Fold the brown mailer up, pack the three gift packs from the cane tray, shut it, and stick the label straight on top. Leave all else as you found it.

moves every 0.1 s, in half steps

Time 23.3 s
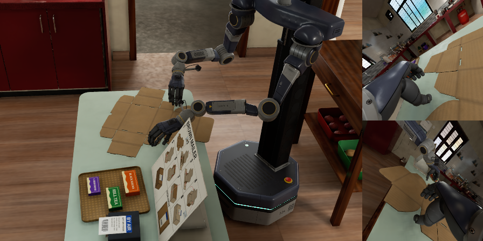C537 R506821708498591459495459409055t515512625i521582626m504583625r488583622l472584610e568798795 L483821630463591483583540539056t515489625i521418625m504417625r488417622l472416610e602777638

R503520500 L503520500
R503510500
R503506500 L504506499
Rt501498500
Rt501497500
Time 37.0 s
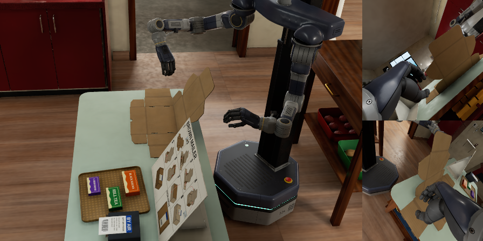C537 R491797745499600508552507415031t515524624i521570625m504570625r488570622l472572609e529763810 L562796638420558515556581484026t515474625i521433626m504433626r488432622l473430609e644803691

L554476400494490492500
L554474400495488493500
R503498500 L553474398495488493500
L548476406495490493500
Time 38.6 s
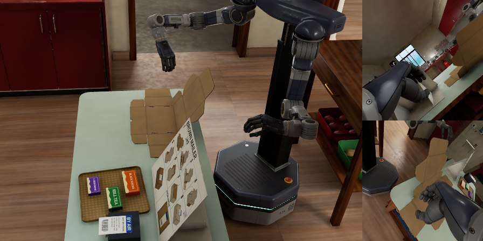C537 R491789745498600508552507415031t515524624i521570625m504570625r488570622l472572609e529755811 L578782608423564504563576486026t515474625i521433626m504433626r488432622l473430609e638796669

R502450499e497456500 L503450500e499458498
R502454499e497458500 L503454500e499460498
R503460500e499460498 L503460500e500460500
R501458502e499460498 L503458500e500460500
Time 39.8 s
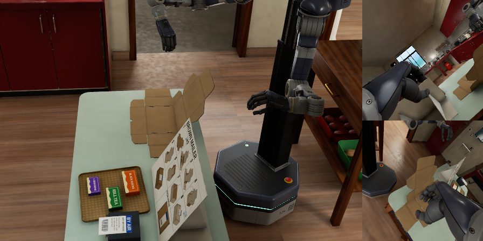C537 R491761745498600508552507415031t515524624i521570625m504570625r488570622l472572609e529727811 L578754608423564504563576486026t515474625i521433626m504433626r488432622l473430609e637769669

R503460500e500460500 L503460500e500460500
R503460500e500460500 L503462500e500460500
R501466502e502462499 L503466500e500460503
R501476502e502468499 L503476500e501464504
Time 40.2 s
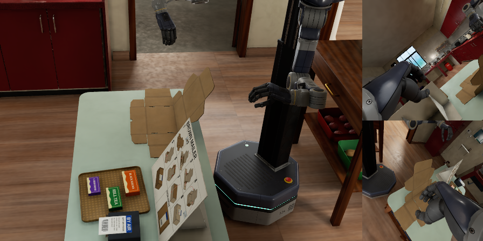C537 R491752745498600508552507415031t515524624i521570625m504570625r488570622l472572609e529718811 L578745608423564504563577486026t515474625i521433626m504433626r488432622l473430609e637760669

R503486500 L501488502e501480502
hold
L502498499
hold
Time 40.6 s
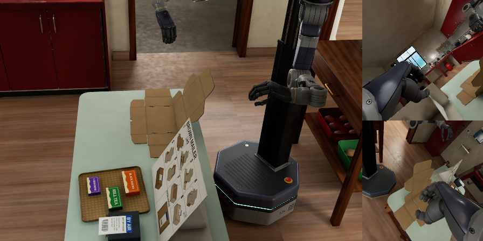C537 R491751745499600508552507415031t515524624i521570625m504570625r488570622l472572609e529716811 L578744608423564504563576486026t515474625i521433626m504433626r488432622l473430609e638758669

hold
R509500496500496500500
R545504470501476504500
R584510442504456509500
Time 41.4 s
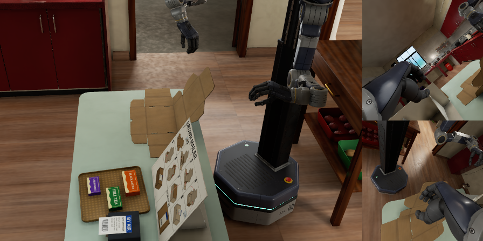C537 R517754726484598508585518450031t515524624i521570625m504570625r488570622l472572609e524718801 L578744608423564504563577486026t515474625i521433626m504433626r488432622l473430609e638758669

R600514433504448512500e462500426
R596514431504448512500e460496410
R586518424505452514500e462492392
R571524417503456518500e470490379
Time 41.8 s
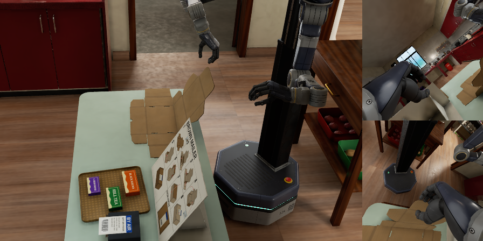C537 R537758710472596503595528488031t515524624i521570625m504570625r488570622l472572609e515717781 L578744608423564504563576486026t515474625i521433626m504433626r488432622l473430609e638757669

R547532415501464519500e481490381
R525536418500472520500e491490395
R504538440498482514500
R489540464497492507500
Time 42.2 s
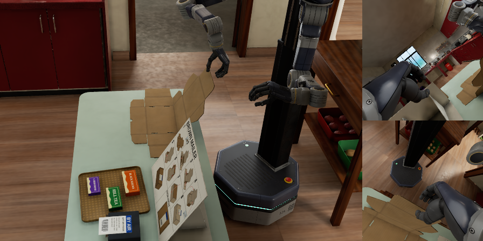C537 R543766692459591496591541509031t515524624i521570625m504570625r488570622l472572609e513716759 L578744607423564504563577487026t515474625i521433626m504433626r488432622l473430609e638758669

R479542481498496504500
R476540490
R485524496
hold
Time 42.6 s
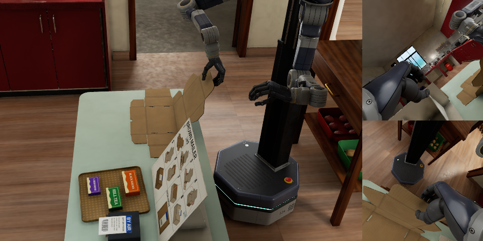C537 R539774689457590495590543511031t515524624i521570625m504570625r488570622l472572609e515718757 L578744608423564504563577486026t515474625i521433626m504433626r488432622l473430609e638758669

hold
hold
R501498502
hold
hold
R500498503
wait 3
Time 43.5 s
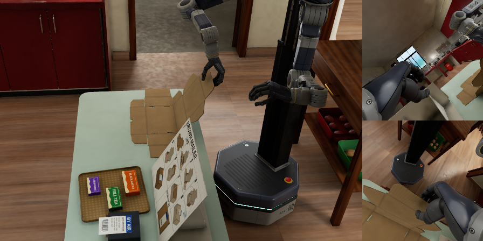C537 R539774689457590495590543510031t515524624i521570625m504570625r488570622l472572609e515718757 L578744607423564504563577486026t515474625i521433626m504433626r488432622l473430609e638758669

Rt500505500i500496500m500496500r500495500l500495500
hold
Rt500505500m500496500r500495500l500495500
Rt500504500i500496500m500496500r500495500l500495500
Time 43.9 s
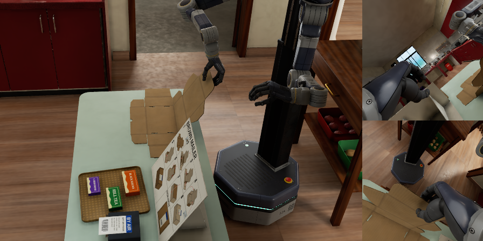C537 R539774689457590495590543510022t515529624i521566625m504566625r488565622l472567609e515718757 L578744607423564504563577486026t515474625i521433626m504433626r488432622l473430609e638758669

Rt500504500m500496500r500495500l500495500
Ri500496500m500496500r500494500l500496500
Rt500504500i500496500m500496500r500494500l500496500
Rt500504500i500496500m500496500r500494500l500496500
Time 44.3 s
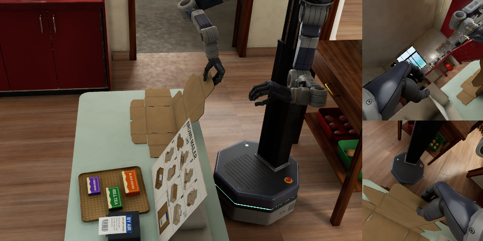C537 R539774689457590495590543510012t515533624i521561625m504561625r488557622l472561609e515718757 L578744607423564504563577486026t515474625i521433626m504433626r488432622l473430609e638758669

Rt500504500i500496500m500496500r500494500l500496500
Rt500504500i500496500m500496500r500495500l500496500
Rt500504500i500496500m500495500l500496500
Rt500504500i500496500m500495500l501496500
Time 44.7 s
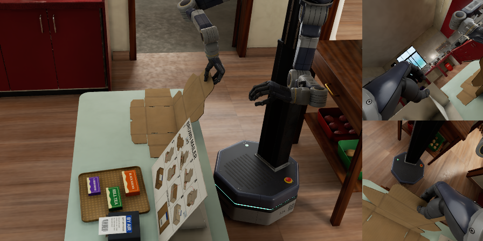C537 R539774689457590495590543510003t515537625i521556625m504555625r487553622l472556609e515718757 L578744607423564504563577486026t515474625i521433626m504433626r488432622l473430609e638758669

Rt500499500i500496500m500495500r500499499l501496500
Ri500495500m500496500
Rt500508498i500498499m500499499r500498499l500497500
Rt502520493i499494497m500498498r500498499
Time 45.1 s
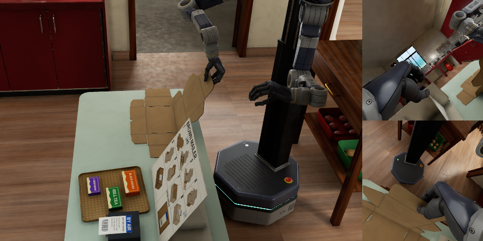C537 R539774689457590495590543511000t515537625i521552625m504552625r487552622l472553609e515718757 L578744607423564504563577486026t515474625i521433626m504433626r488432622l473430609e638758669

Rt503529488i499490494m500496497r501497499
Rt503528487i499488494m500494496r501495498l501498499
Ri499486494m501493497l502497499
Rt503526488
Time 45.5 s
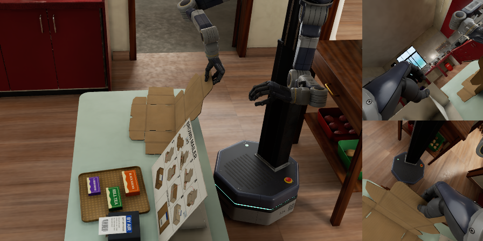C537 R539774689457590495590543511000t516540624i523553625m504552625r487551622l472552609e515718757 L578744607423564504563577486026t515474625i521433626m504433626r488432622l473430609e638758669

Rl501498500
Rt502526488i497486493m500493496
hold
hold
Rl502498499
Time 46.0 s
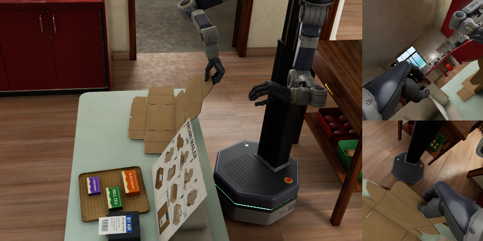C537 R538774689457590495590543511000t516540624i521553625m504552625r488551621l472551609e515718757 L578744607423564504563577486026t515474625i521433626m504433626r488432622l473430609e638758669

hold
R496484501499502496500
R483460500500502493500
R473444500500500490500
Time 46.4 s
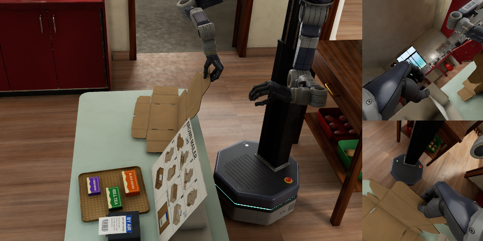C537 R536768689461592495591540510000t516540624i521553625m504552625r488550621l474550609e514716757 L578744607423564504563577486026t515474625i521433626m504433626r488432622l473430609e638758669

R470438499501500487500m500494497l499500500e486468500
R470438499501500487500
R469438498500500490500
R472432498501508492500
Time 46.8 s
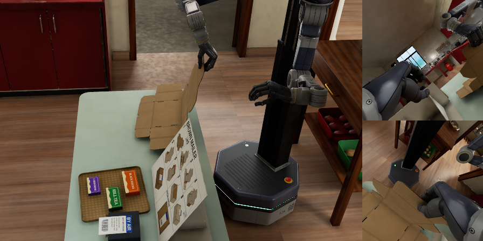C537 R529754688469595496595531510000t516540624i521553625m504552624r488550621l473550609e511710757 L578744607423564504563577486026t515474625i521433626m504433626r488432622l473430609e638758669

R472422498500518493500
R472412498499530496500e487458499
R472404495500542497500e482436503
R477412489502552499500e484428504
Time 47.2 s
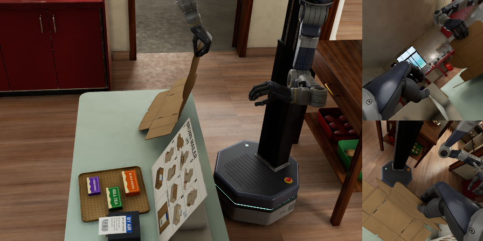C537 R523735687473596504595527484000t516540624i521553625m504551624r488549621l473550609e508700758 L578744608423564504563577486026t515474625i521433626m504433626r488432622l473430609e638758669

R482434478500558500500e492452499
R488456469500560500500e497472492
R490474463500560500500e499482488
R491482460500562503500e500482486
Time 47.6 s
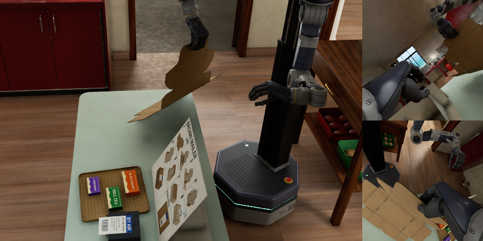C537 R520726679478596516578527443000t516540624i521553625m504551624r488549621l473550609e507692757 L578744608423564504563577486026t515474625i521433626m504433626r488432622l473430609e638758669

R491484460500562503500t501526488
R490482463500562500500
R492482461500562500500e503494480
R493484466498562501500
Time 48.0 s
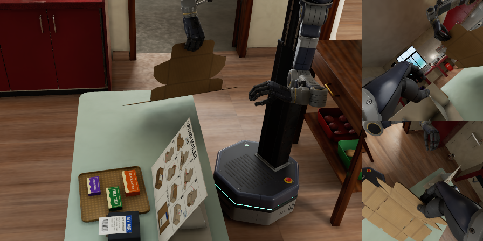C537 R518722671488596525542528414000t516540624i521553625m504551624r488549621l473550609e507689753 L578744607423564504563577486026t515474625i521433626m504433626r488432622l473430609e638758669

R494488475498562501500
R495490486500562500500
R497492495500562500500
R498494501500562500500e498482504
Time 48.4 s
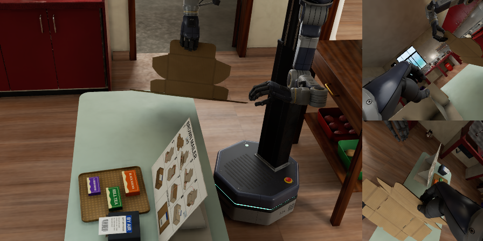C537 R517721667501596527497527404000t516540624i521553625m504551624r488549621l473550609e507687752 L578744607423564504563577486026t515474625i521433626m504433626r488432622l473430609e638758669

R498496501500562500500 Le500500500
R492494496500560500500
R484494484500556500500
R467498467500552500500
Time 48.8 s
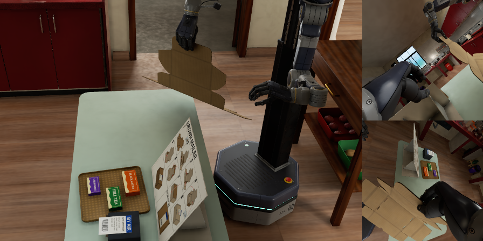C537 R515720664513596524456527415000t516540624i521553625m504551624r488549621l473550609e507683751 L578744608423564504563577486026t515474625i521433626m504433626r488432622l473430609e638758669

R443498445500548500500
R429498428500544500500
R424498422501540502500e535482416
R439498438500530503500e534480427
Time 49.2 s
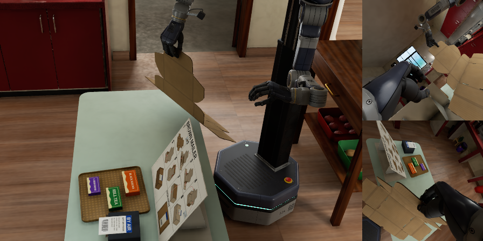C537 R499720648520596519431528434000t516540624i521553625m504551624r488549621l473550609e513680735 L578744607423564504563576487026t515474625i521433626m504433626r488432622l473430609e638758669

R470498472498514501500
hold
hold
Rt500526488r500499500
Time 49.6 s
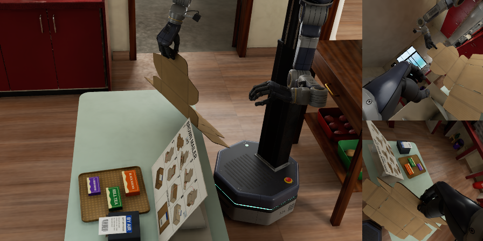C537 R497720646521596518428527436000t516540624i521553625m504551624r488549621l473550609e515678731 L578744608423564504563577486026t515474625i521433626m504433626r488432622l473430609e638758669

hold
hold
B499497503
B498492508
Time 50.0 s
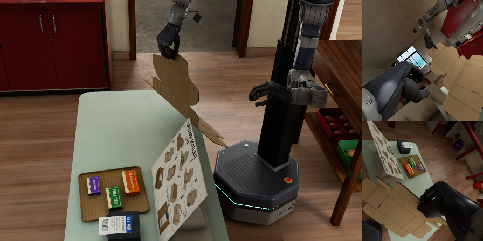C537 R498720645520596518429527435000t515540624i521553625m504551624r488549621l473550609e515678731 L579744607423564503563577487026t515474625i521433626m504433626r488432622l473430609e638758670

B496486513
B495479518
B493473524
B492467530
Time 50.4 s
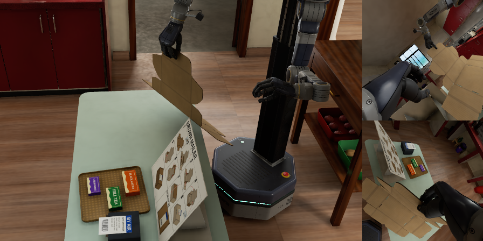C537 R500720648519596519433527431000t515540624i521553625m504551624r488549621l473550609e512678734 L583744615423564498564577491026t515474625i521433626m504433626r488432622l473430609e638758679

R501498504t500526488i499486494m501495498r500497499 B491462535
B490457540
B489453544
B489448548
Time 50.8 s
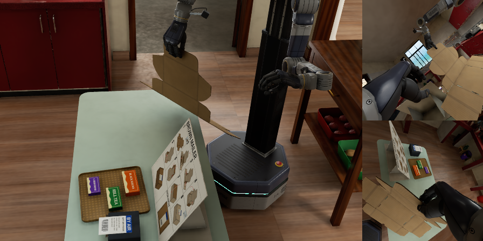C537 R504720651516596522442527423000t515540624i522553625m504551625r487549621l473550609e506678737 L592744629424564489564577499026t515474625i521433626m504433626r488432622l473430609e637758699

B488444552
B487440555
B486437557
B486435559
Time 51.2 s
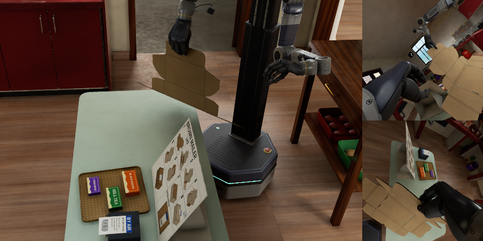C537 R509720656512596524457527414000t515540624i522553625m504551625r487549621l473550609e496678742 L599744650427564475563577510026t515474625i521433626m504433626r488432622l473430609e632758726

B486433561
B486432563
B485431564
B485431564
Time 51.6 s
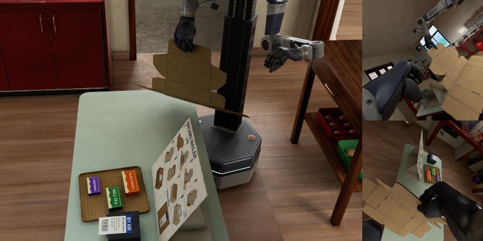C537 R514720663507596526474527407000t515540624i522553625m504551625r487549621l473550609e484678744 L603744675433564462560577523026t515474625i521433626m504433626r488432622l473430609e621758755

B486431563
B486432562
Rr501496498 B486434561
B486436559
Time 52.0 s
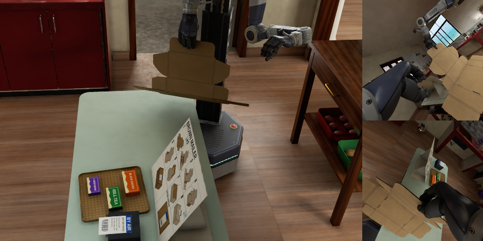C537 R517720671502596527493527404000t515540624i522553625m504551625r487549621l473550609e472678744 L602744699442564449555577534026t515474625i521433626m504433626r488432622l473430609e604758782

B487438556
B487441553
B488446550
B489450547
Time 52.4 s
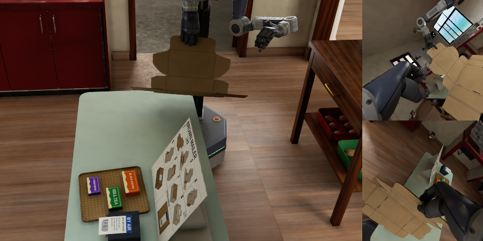C537 R517720678498596527509527404000t515539624i522553625m504551625r487549621l473550609e462678743 L597743719451564441549577542026t515474625i521433626m504433626r488432622l473430609e585758802

B489454543
B490459538
B492464533
B493470528
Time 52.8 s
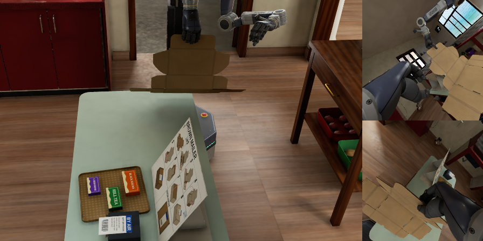C537 R518720682495596527519527406000t515540624i522553625m504551625r487549621l473550609e454678740 L592744733458564435543577548026t515474625i521433626m504433626r488432622l473430609e570758814

B494476522
B495482517
B496487512
hold
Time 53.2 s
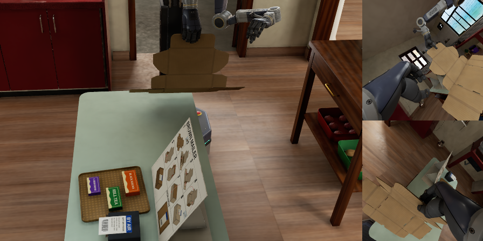C537 R518720684494596526524527407000t515540624i522553625m504551625r487549621l473550609e451678739 L589744738461564434541576550026t515474625i521433626m504433626r488432622l473430609e563758819

B500496501
B500492500
B500484500
B500475500
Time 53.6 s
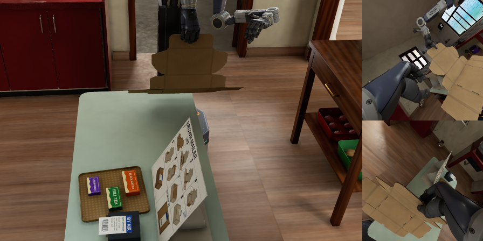C537 R515720684493596526524527407000t515539624i522553625m504551625r487549621l473550609e447678739 L586744738461564434541577550026t515474625i521433626m504433626r488432622l473430609e559758819

B500467500
B500460500
B500453500
B500448500
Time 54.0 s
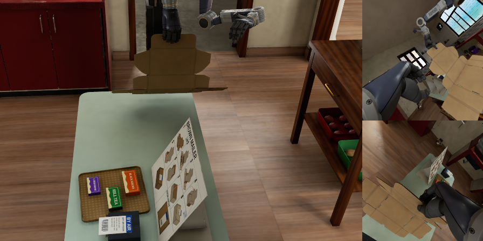C537 R494720681493596527524527407000t515539624i522553625m504551625r487549621l473550609e429679736 L566744735461564434541577550026t515474625i521433626m504433626r488432622l473430609e541758817

B500443500
B500439500
B500436500
B500434500
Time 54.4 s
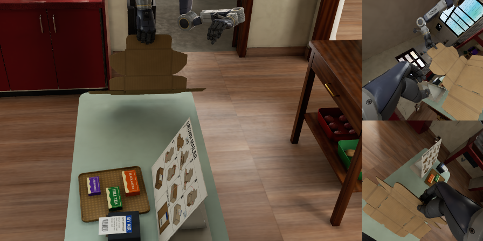C537 R467720678493596526524527407000t515539624i522553625m504551625r487549621l473550609e403678733 L538744732461564434541577550026t515474625i521433626m504433626r488432622l473430609e515758813

B500432500
B500432500
B500433500
B500435500
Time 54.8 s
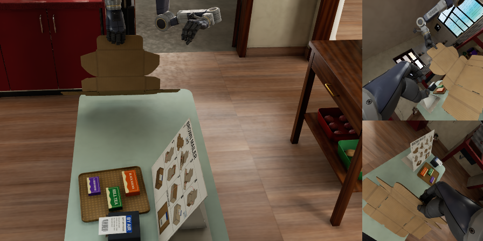C537 R436720674494596526524527407000t515539624i522553625m504551625r487549621l473550609e373678729 L508744728461564434541577550026t515474625i521433626m504433626r488432622l473430609e485758810

B500437500
B500441500
B500446500
B500451500
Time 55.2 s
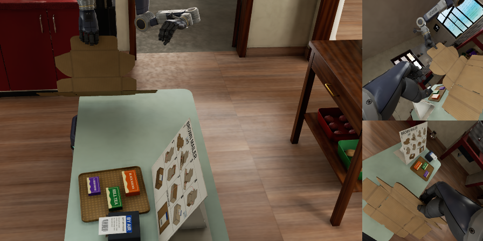C537 R411720671494596526524527407000t515539624i522553625m504551625r487549621l473550609e347678726 L482744725461564434541576550026t515474625i521433626m504433626r488432622l473430609e458758806

B500457500
B500465500
B500472499
L505500504500500500500 B500480500
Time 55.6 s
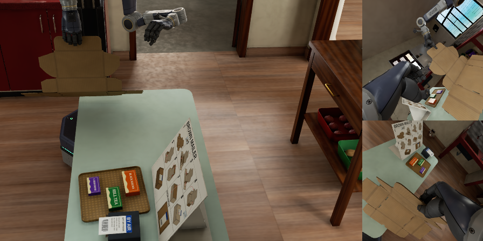C537 R395720669494596527524527407000t515539624i522553625m504551625r487549621l473550609e330678724 L467744723461564434541576550026t515474625i521433626m504433626r488432622l473430609e442758804

B500488500
B500495500
B500497504
B500494510
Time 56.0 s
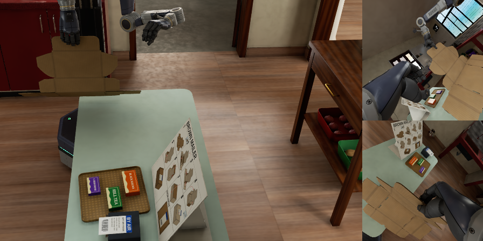C537 R395720669493596526525527407000t515539624i522553625m504551625r487549621l473550609e327678723 L466744724462564433541576550026t515474625i521433626m504433626r488432622l473430609e438758804

B500488517
B500483524
B501478530
B501474535
